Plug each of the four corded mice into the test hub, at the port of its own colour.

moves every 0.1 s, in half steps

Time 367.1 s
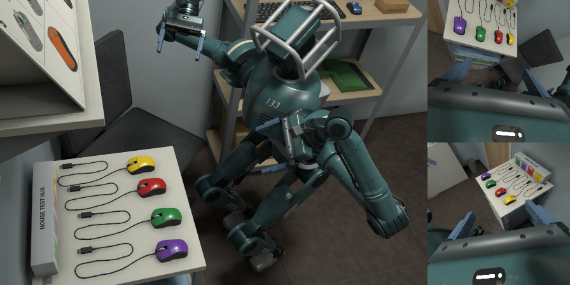C546 R493682523485557419401494514110e483710609 L553692436428567515489466594110e636710400

hold
R500494500 L500494500
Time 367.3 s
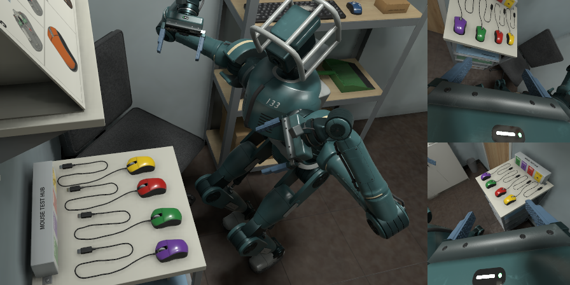C546 R493682523485557419401494514110e483710609 L553692436428567515489466594110e636710400

R500482500e500482500 L500482500e500482500
R500468500e501468503 L500468500e504466501
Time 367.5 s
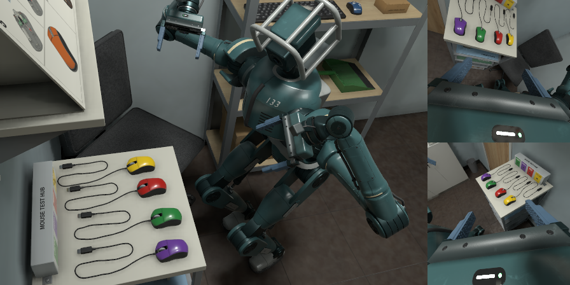C546 R493679523485557419401495514110e483709608 L553689436428567515489466594110e635708400

R500466500e502464504 L500466500e506464502
R500480500e501478503 L500480500e503478502
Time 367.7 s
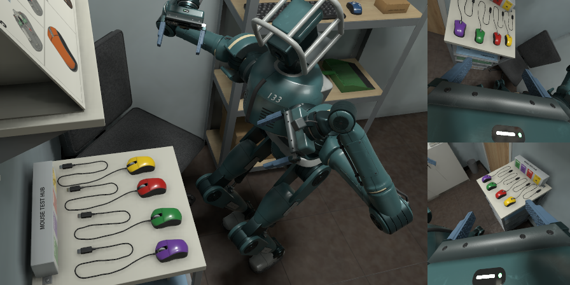C546 R493675523485557419401494514110e483705609 L553686436428567515489466594110e636704400

Le502492501
R500498500
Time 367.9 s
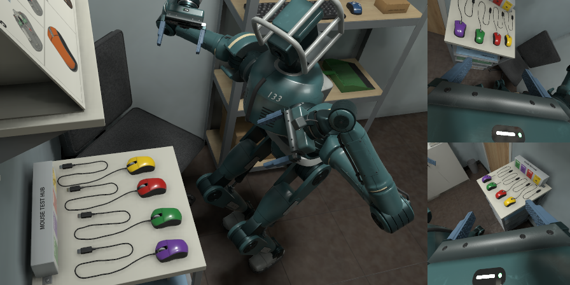C546 R493675523485557419401494514110e483704609 L553685436428567515489466594110e636703400

hold
hold
hold
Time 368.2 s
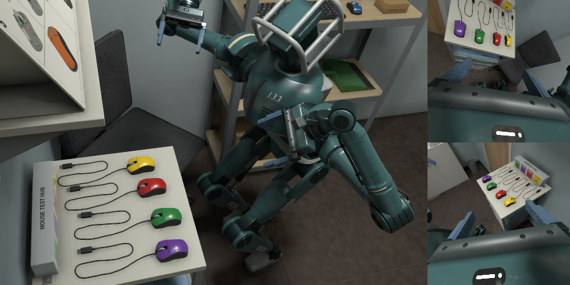C546 R493675523485557419401494514110e483704609 L553685436428567515489466594110e636703400

B501500496
B506502483
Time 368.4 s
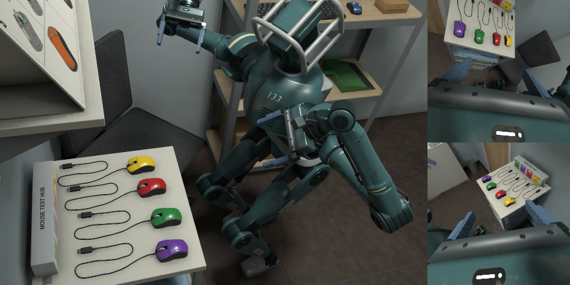C546 R493675524484557419401494515110e483704609 L552685436428567516490466594110e635703400

B513504465
B519505449
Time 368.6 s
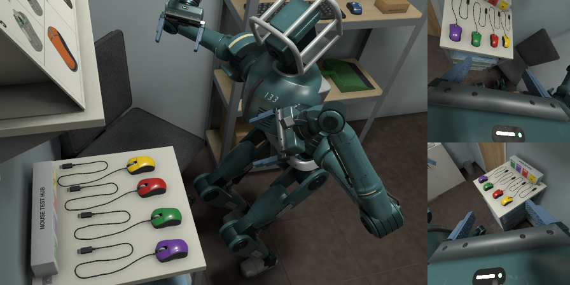C546 R490675527479557420402494521110e485704612 L544685436429567520495466594110e628703396

B522505441
B521505443
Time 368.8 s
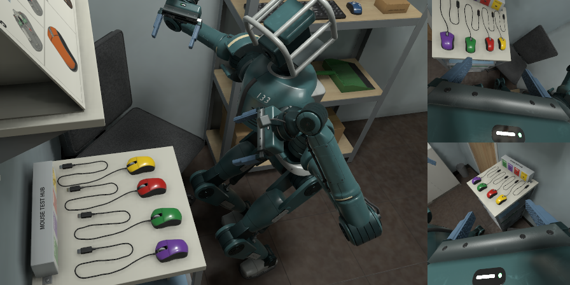C546 R487675533472557422405494530110e489704618 L532685437431567527504466594110e613703390

B518505452
B512503468
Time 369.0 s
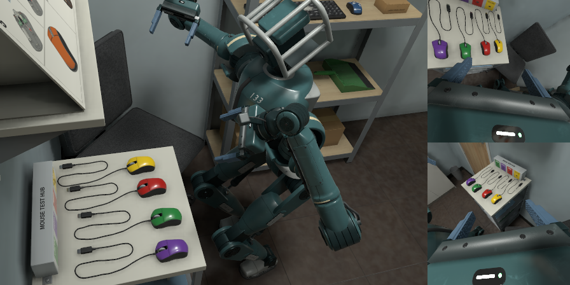C546 R485675537467557424407494536110e494704622 L523685439433567531510466594110e599703386

hold
hold
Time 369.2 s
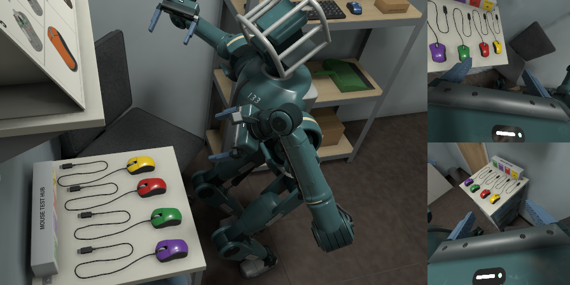C546 R484675538466557425407495537110e495704624 L522685439434567532511466594110e594703384

hold
hold
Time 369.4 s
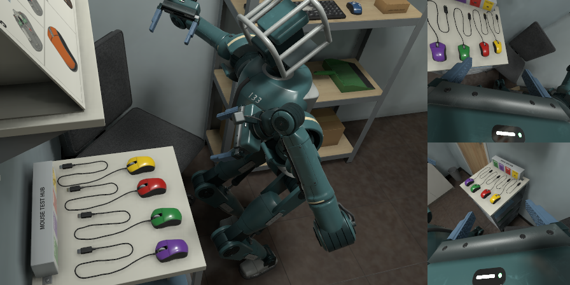C546 R485675538467557425407494537110e495704624 L522685439433567532511466594110e595703385

hold
hold
L497502498500500500460
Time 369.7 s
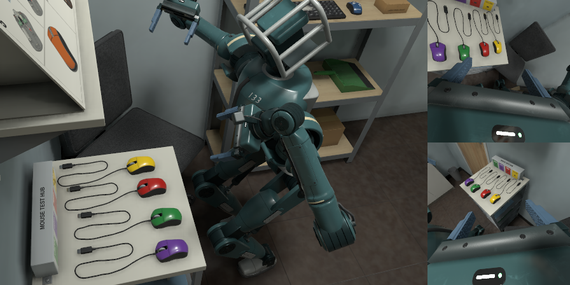C546 R484675538467557425407494537110e495704624 L522685439433567532511466594110e595703385

L484508489496496499460
L464518478490492500460
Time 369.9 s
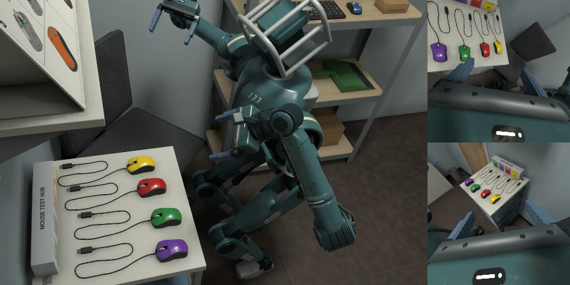C546 R485675538467557425407494537110e495704624 L521686438433568530510468594097e594703385

L440528463487490501460
L424536452484488501460
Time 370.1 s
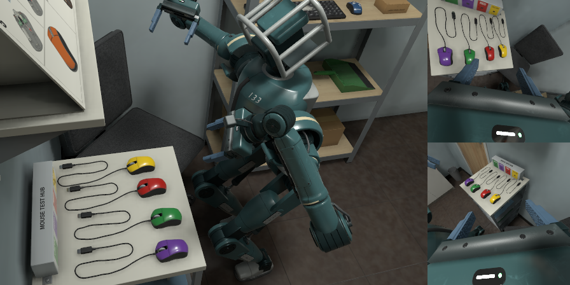C546 R484675538467557425407494537110e495704624 L515689435432569525507472596079e592703384

L416542446483486500460
L414542445482486502460
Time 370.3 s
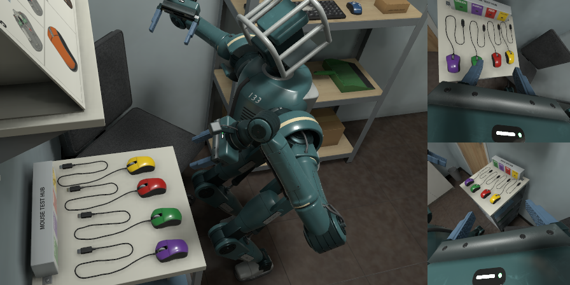C546 R484675538467557425407494537110e495704624 L506693429431570517502478598061e588704384

L412542444481486504464
L413542442482486502500
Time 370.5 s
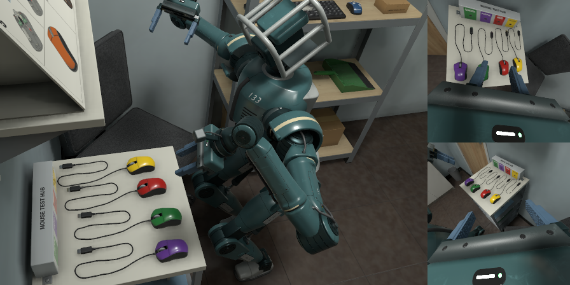C546 R484675538467557425407494537110e495704624 L497698423430571509497485599043e583705384

L412542444482486502500
L412542444482486502500
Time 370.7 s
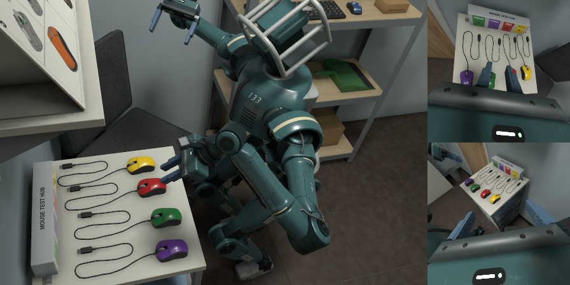C546 R484675538467557425407494537110e495704624 L487702417429571501492491599025e578707384

L416544446484488501500e455510505
L416546449489490502500e461510504
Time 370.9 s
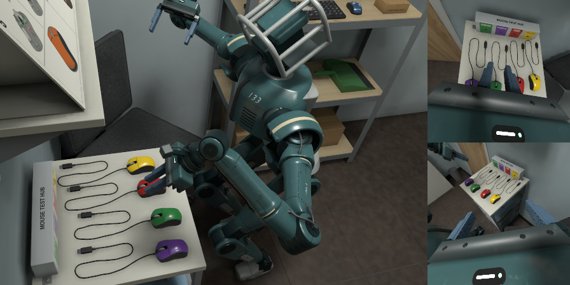C546 R484675538467557425407494537110e495704624 L478707411429571493488497599025e573708384

L418550453493494503500
L422556455
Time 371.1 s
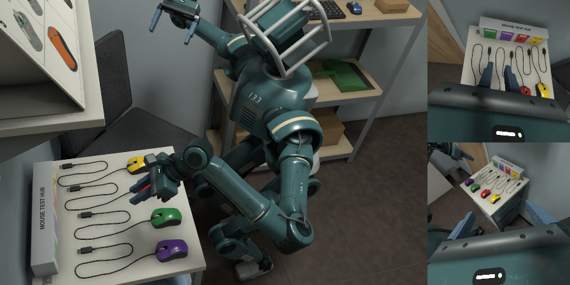C546 R484675538467557425407494537110e495704624 L469712406429570490485499599025e569709385

L428562460
L431566462
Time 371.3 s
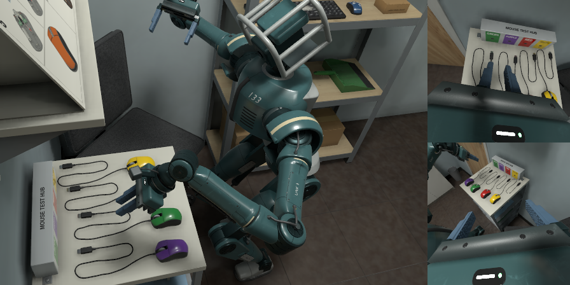C546 R484675538467557425407494537110e495704624 L461719402429570490485500599025e565712386

L438568467
L448570473
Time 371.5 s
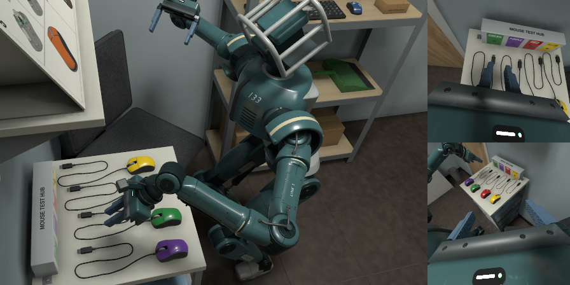C546 R484675538467557425407494537110e495704624 L455726398429570490485500599025e562714387

L462558481
L475542487
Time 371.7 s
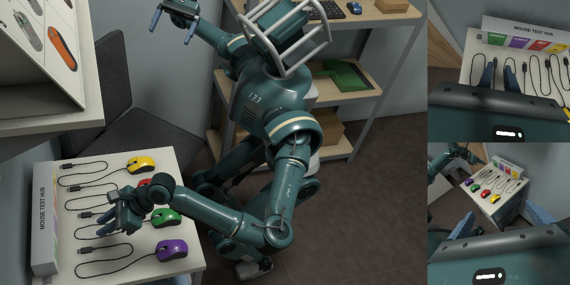C546 R484675538467557425407494537110e495704624 L450733396429570490485500599025e560717388

L487520494
L496508499
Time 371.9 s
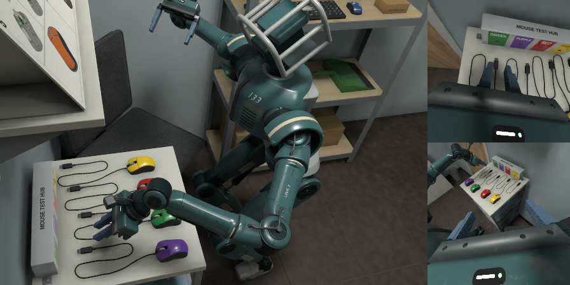C546 R484675538467557425407494537110e495704624 L449736395429570490485500599025e559718388

hold
hold
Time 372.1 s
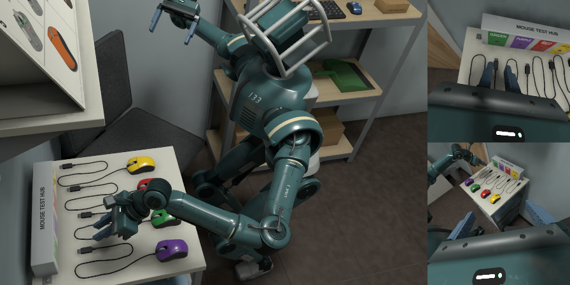C546 R484675538467557425407494537110e495704624 L449736395429570490485500599025e559718388

L491514499500494500500
L481530496500488500500
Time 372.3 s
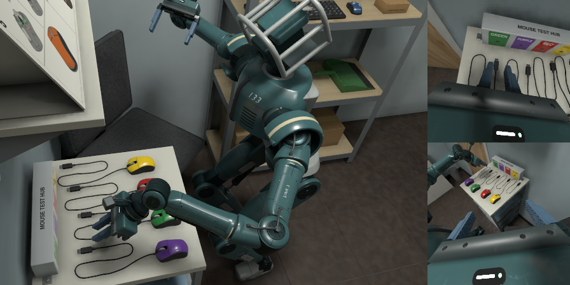C546 R485675538467557425407494537110e495704624 L447738395429570487482500598025e558718388

L472548495500484500500
L467558494499484502500
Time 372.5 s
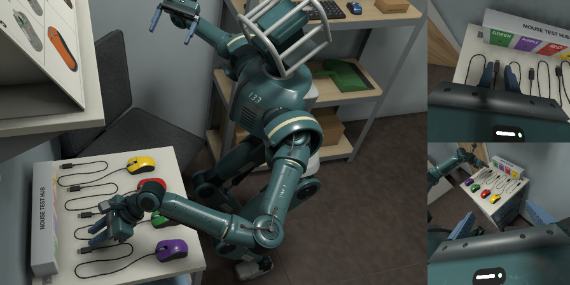C546 R484675538467557425407494537110e495704624 L444743394430570483477500597025e555720390

L471560497499488502500
L478554497e484512509
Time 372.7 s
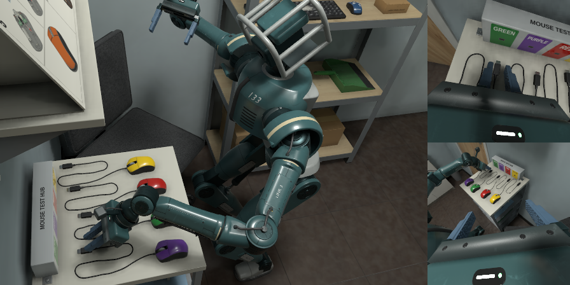C546 R484675538467557425407494537110e495704624 L441750394430569480473500596025e553723391

L487542498502498501500e492508504
L494530498
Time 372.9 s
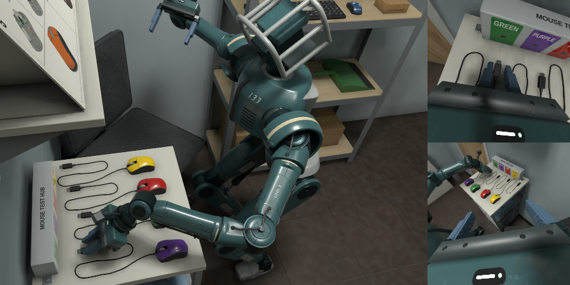C546 R484675538467557425407494537110e495704623 L440754394430569481473499596025e552724392

L500516500
L500504500
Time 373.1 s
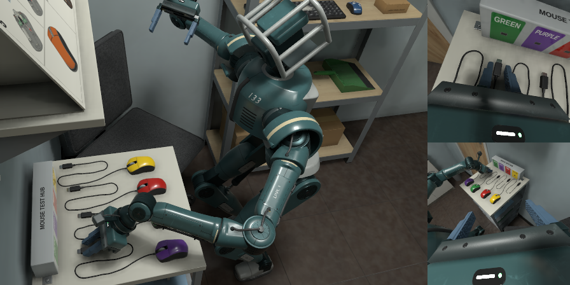C546 R484675538467557425407494537110e495704623 L440755394430569481473499596025e552724392

L500500500
hold
L500500500500500500475
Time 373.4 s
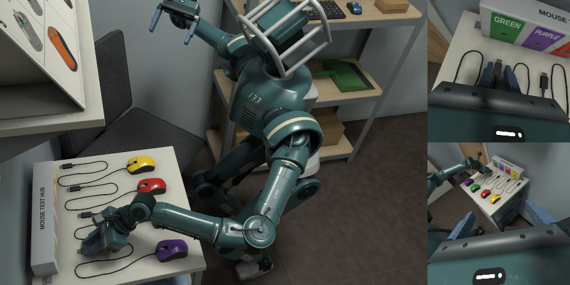C546 R484675538467557425407494537110e495704623 L440755394430569481473499596025e552724392

hold
hold
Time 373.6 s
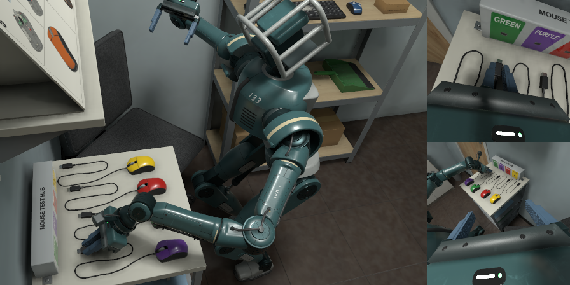C546 R484675538467557425407494537110e495704623 L440755394430569481473499596016e552724392

hold
L500498500
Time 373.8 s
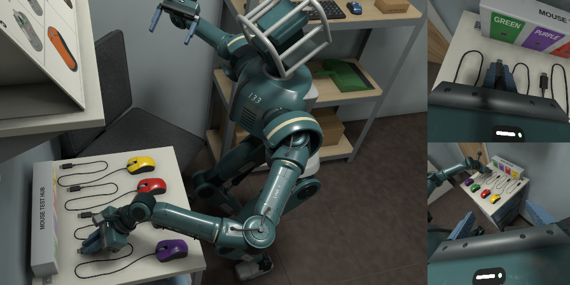C546 R484675538467557425407494537110e495704623 L440755394430569481473499596015e552724392

L499482504
L495468511
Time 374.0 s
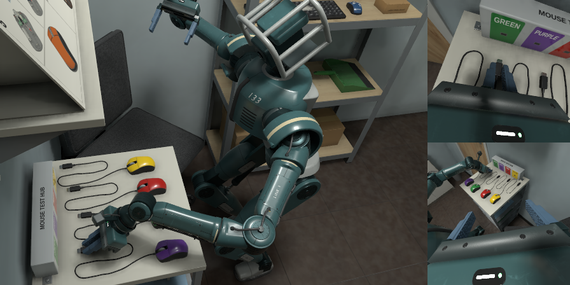C546 R484675538467557425407494537110e495704623 L440754394430569481473499596015e552724392

L478466536
L462478559498502499500
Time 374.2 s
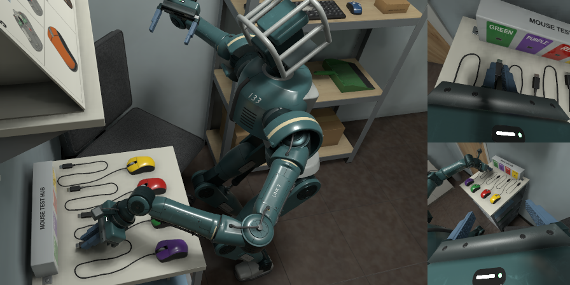C546 R485675538467557425407494537110e495704623 L438750397430569481473499596015e549723393

L449492567
L446498560
